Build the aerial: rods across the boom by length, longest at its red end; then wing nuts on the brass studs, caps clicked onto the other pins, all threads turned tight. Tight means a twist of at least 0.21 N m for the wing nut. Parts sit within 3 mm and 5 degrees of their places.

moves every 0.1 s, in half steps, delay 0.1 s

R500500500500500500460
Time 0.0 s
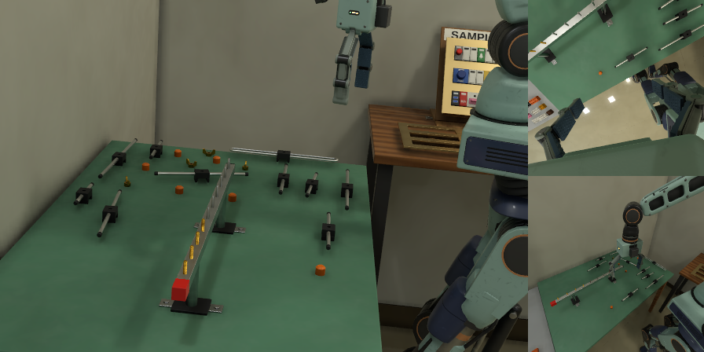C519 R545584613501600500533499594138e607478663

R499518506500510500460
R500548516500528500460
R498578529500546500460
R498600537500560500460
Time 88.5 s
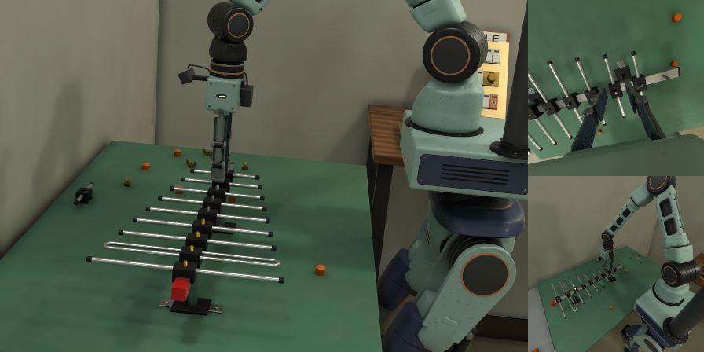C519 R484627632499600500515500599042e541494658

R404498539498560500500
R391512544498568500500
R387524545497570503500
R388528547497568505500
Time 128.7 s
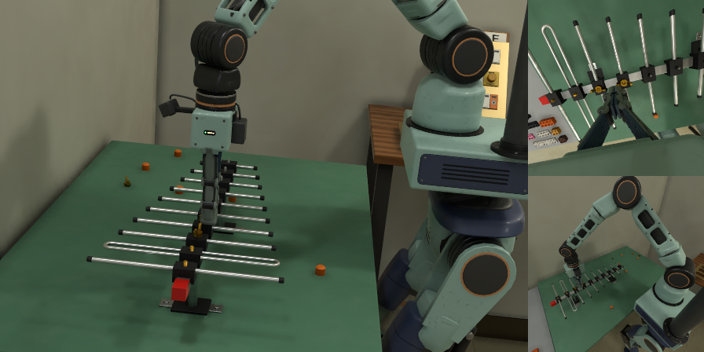C519 R484628569501600500508500600000e532503618

R459500538
R483502553e495496534
R512500553e510482535
R534500544
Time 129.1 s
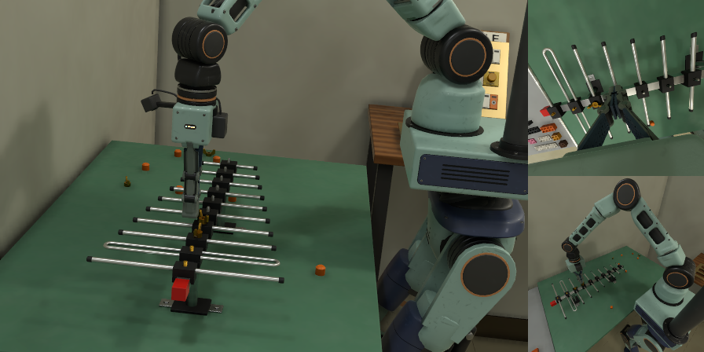C519 R480628578500600500508500600000e530503624

R551500516
R555502490
R541502464
R517500447
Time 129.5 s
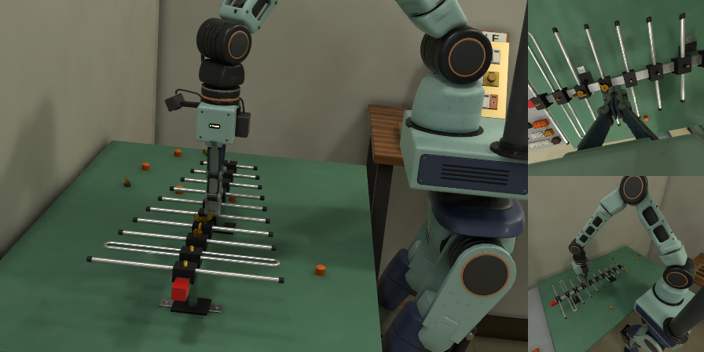C519 R489628577500600500508500600000e535498624

R490500447
R467500454
R449502484
R445500510
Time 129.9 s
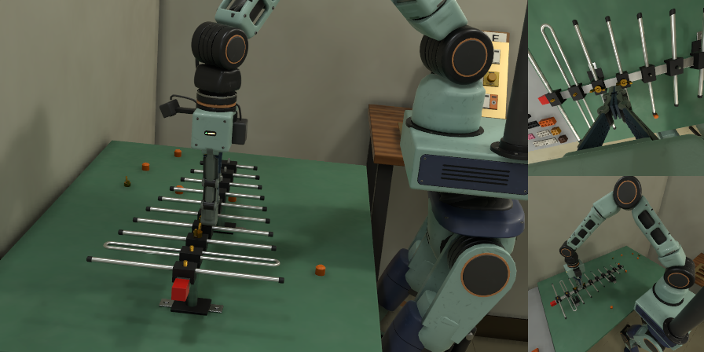C519 R484629568501600500508500600000e531503619

R457500536
R481500551
R508500554
R531502547
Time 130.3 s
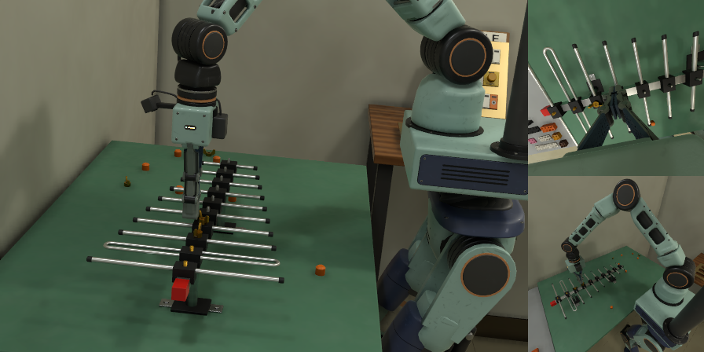C519 R479629578500600500508500600000e530503624

R549500516
R552498495
R533488491
R505478493500498500532
